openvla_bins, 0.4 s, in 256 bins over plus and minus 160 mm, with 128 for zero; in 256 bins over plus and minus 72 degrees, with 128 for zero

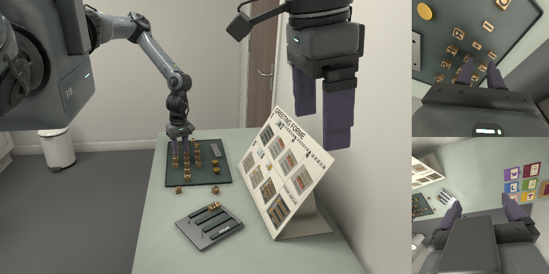R 147 -21 399, 17 88 44, 5 44 -90, 94. L -106 55 1276, 2 89 45, -90 22 -38, 34. Base. Camera 697, -2 -89 -45

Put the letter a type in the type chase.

128 128 128 128 128 128 255 108 113 176 128 154 141 94 128 128 128
